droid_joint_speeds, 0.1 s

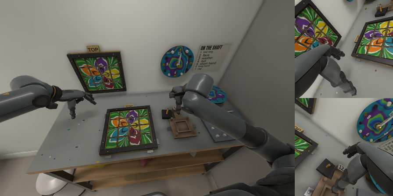R joints 10 58 -15 140 34 -91 57, 491 -244 127, 1 2 -100, 99 -13 0, 96, tips 17 -11 123, 29 104 124, 6 104 125, -13 40 67. L joints 60 89 -64 122 90 -43 6, 554 221 126, -1 -1 -100, -73 68 0, 96, tips 17 10 123, 29 -103 124, 6 -104 124, -13 -40 66. Torso joints 588. Base. Camera 131 -17 547, 71 -15 -69, -21 -98 0

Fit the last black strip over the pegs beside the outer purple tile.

[0.01, 0.00, 0.01, 0.01, 0.01, -0.01, 0.00, 0.00, 0.000, 0.000, 0.000, 0.000, 0.000, 0.000, 0.000, 0.000, 0.000, 0.000, 0.000, 0.000, -0.05, 0.15, 0.16, -0.18, 0.64, -0.12, -0.85, 0.00, 0.000, 0.000, 0.000, 0.000, 0.000, 0.000, 0.000, 0.000, 0.000, 0.000, 0.000, 0.000, 0.000, 0.000, 0.000, 0.00]
